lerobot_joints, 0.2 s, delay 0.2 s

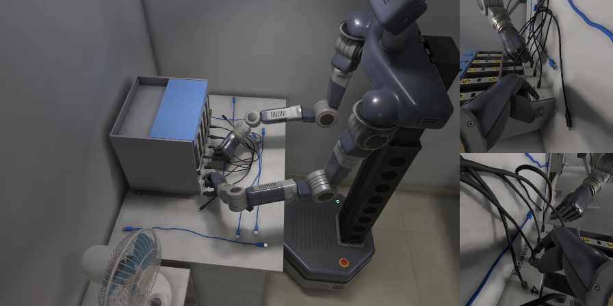R joints -42 18 40 66 47 -40 -137, 586 -2 49, 81 2 -59, -1 100 2, 0, tips 17 36 124, 18 53 126, 6 44 64, -9 41 57, -21 40 52. L joints 10 21 7 67 55 -68 -137, 589 182 70, 72 -7 -69, 4 100 -6, 9, tips 15 -30 125, 15 -64 125, 7 -43 74, -10 -40 66, -22 -39 60. Torso joints 630. Base. Camera 391 948 1234, 8 -63 -77, -99 -11 -2
{"right_j1.pos": -42.3, "right_j2.pos": 18.3, "right_j3.pos": 40.0, "right_j4.pos": 65.8, "right_j5.pos": 47.5, "right_j6.pos": -39.9, "right_j7.pos": -137.2, "right_grip.pos": 0, "right_thumb_x.pos": 16.9, "right_thumb_y.pos": 36.2, "right_thumb_z.pos": 124.3, "right_index_x.pos": 17.6, "right_index_y.pos": 52.6, "right_index_z.pos": 125.5, "right_middle_x.pos": 6.3, "right_middle_y.pos": 44.2, "right_middle_z.pos": 63.7, "right_ring_x.pos": -9.5, "right_ring_y.pos": 40.8, "right_ring_z.pos": 57.5, "right_little_x.pos": -21.4, "right_little_y.pos": 40.5, "right_little_z.pos": 52.0, "left_j1.pos": 10.2, "left_j2.pos": 20.6, "left_j3.pos": 6.5, "left_j4.pos": 66.7, "left_j5.pos": 55.1, "left_j6.pos": -68.1, "left_j7.pos": -137.1, "left_grip.pos": 9, "left_thumb_x.pos": 15.0, "left_thumb_y.pos": -29.6, "left_thumb_z.pos": 124.8, "left_index_x.pos": 15.4, "left_index_y.pos": -63.5, "left_index_z.pos": 125.3, "left_middle_x.pos": 6.6, "left_middle_y.pos": -43.4, "left_middle_z.pos": 73.8, "left_ring_x.pos": -9.8, "left_ring_y.pos": -40.0, "left_ring_z.pos": 66.0, "left_little_x.pos": -21.5, "left_little_y.pos": -39.2, "left_little_z.pos": 59.6, "t1.pos": 630.3, "forward.pos": 0.0, "left.pos": 0.0, "turn_left.pos": 0.0}

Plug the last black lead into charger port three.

{"right_j1.pos": -41.7, "right_j2.pos": 19.1, "right_j3.pos": 40.1, "right_j4.pos": 64.9, "right_j5.pos": 47.7, "right_j6.pos": -39.3, "right_j7.pos": -138.2, "right_grip.pos": 0, "right_thumb_x.pos": 17.3, "right_thumb_y.pos": 54.7, "right_thumb_z.pos": 117.5, "right_index_x.pos": 19.8, "right_index_y.pos": 34.1, "right_index_z.pos": 117.6, "right_middle_x.pos": 6.3, "right_middle_y.pos": 45.1, "right_middle_z.pos": 63.0, "right_ring_x.pos": -10.1, "right_ring_y.pos": 42.4, "right_ring_z.pos": 56.0, "right_little_x.pos": -21.2, "right_little_y.pos": 40.8, "right_little_z.pos": 51.6, "left_j1.pos": 10.2, "left_j2.pos": 20.8, "left_j3.pos": 6.5, "left_j4.pos": 66.3, "left_j5.pos": 55.0, "left_j6.pos": -68.0, "left_j7.pos": -137.1, "left_grip.pos": 9, "left_thumb_x.pos": 14.8, "left_thumb_y.pos": -29.6, "left_thumb_z.pos": 124.8, "left_index_x.pos": 15.3, "left_index_y.pos": -63.6, "left_index_z.pos": 125.3, "left_middle_x.pos": 6.6, "left_middle_y.pos": -43.4, "left_middle_z.pos": 73.9, "left_ring_x.pos": -9.9, "left_ring_y.pos": -39.9, "left_ring_z.pos": 65.9, "left_little_x.pos": -21.3, "left_little_y.pos": -39.2, "left_little_z.pos": 59.7, "t1.pos": 630.3, "forward.pos": 0.0, "left.pos": 0.0, "turn_left.pos": 0.0}
